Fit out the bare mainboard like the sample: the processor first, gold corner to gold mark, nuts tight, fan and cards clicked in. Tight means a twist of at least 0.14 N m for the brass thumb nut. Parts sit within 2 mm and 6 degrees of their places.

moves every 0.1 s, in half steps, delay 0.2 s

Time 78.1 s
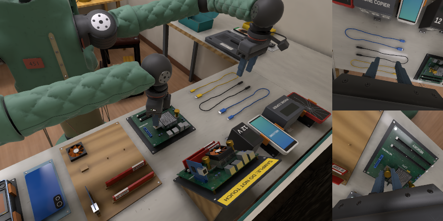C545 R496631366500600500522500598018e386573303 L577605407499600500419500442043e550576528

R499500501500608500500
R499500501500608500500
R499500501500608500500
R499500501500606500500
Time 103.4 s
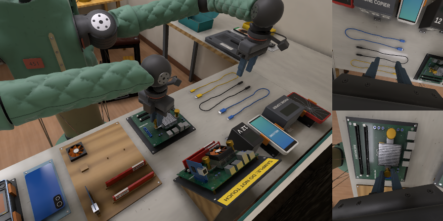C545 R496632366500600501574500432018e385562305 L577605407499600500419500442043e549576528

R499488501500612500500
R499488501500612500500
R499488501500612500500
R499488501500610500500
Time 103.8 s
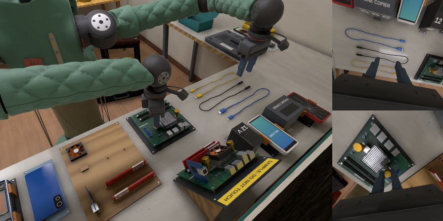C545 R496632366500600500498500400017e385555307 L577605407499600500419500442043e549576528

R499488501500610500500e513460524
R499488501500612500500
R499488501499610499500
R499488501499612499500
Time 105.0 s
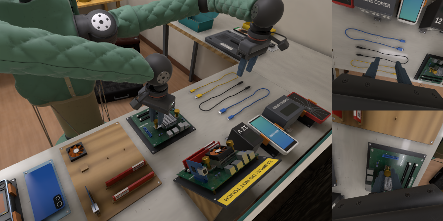C545 R496631367500600500413500549018e387529320 L577605407499600500419500442043e550576528

R497492500500502500509
hold
hold
hold
hold
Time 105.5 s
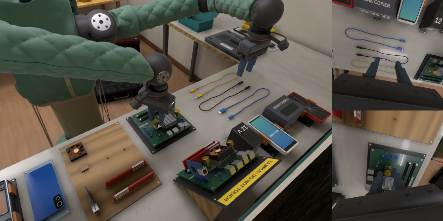C545 R496630366500600500413500550027e387529321 L577605407499600500419500442043e550576528

hold
R497480500
R490464499500494500500
R465468490499462499500
R436482479500428500538
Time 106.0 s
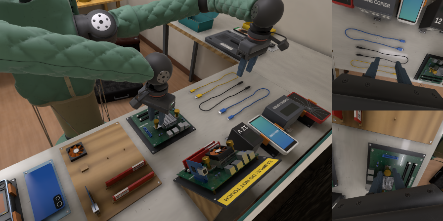C545 R496629366499600500413499550027e386529321 L577605407499600500419500442043e550576528

R419492470500410500500
R417496470500406500500
R418498472500406500500
R419498473500406500500e434538453
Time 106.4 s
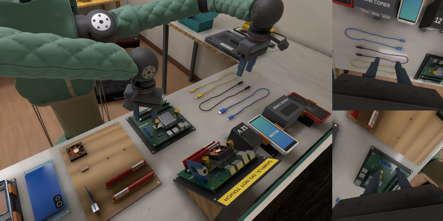C545 R485625362500600500400500506055e374531312 L577605407499600500419500442043e550576528

R418500475499406501500
R418500475499406501500
R417502470501404501500
R418504469501406501500
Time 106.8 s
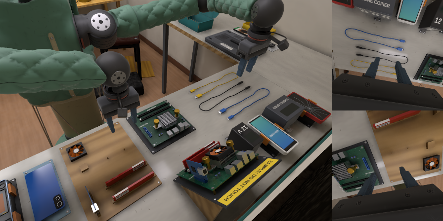C545 R467625355501600499421500439065e357538301 L577605407499600500419500442043e549576528

R418506472500406500500e428544470
R417508473500406500500e424540475
R419510473500406500500
R422518473500408500500
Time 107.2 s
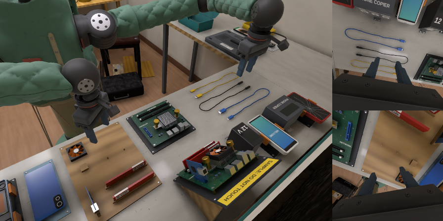C545 R449627348501600500482500402065e338548293 L577605407499600500419500442043e549576528

R435528477499424501500
R452536483499440501500e463540489
R476530493500466500500e489526494
R492520500
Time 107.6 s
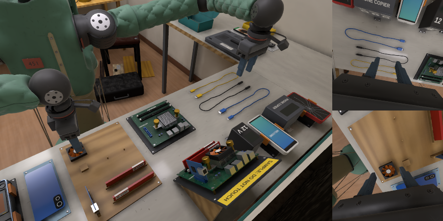C545 R433631343501600500546500411065e321558288 L577605407499600500419500441043e549576528

R497508503
hold
hold
R497496500500500500500
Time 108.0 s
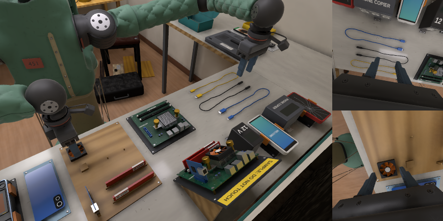C545 R430637342501600500559500419065e318561287 L577605407499600500419500442043e549576528

R497498500
R499508501
R499518501
R497522500
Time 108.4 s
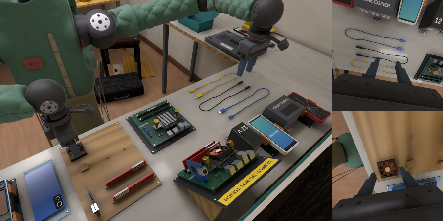C545 R430636341500600500559500419065e318561287 L577605407499600500419500442043e549576528

R497522500
R497516500
R499506501
R497500503
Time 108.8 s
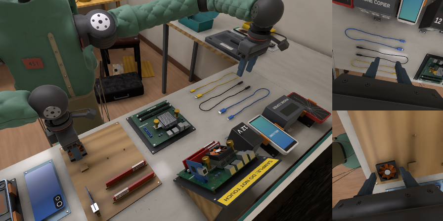C545 R430641341500600500559500419065e318564286 L577605407499600500419500442043e549576528

hold
hold
R497498500500500500473
hold
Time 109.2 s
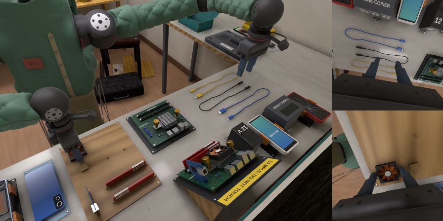C545 R430643342500600500559500419065e319565286 L577605407499600500419500442043e549576528

hold
R499496501
hold
hold
hold
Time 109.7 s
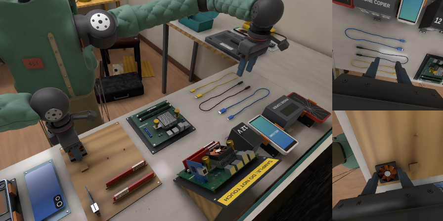C545 R430643341500600500559500419051e319565286 L577605407499600500419500442043e549576528

hold
R497462500
R501426501e504462510
R523406511e524448513
R548408523
R575424533
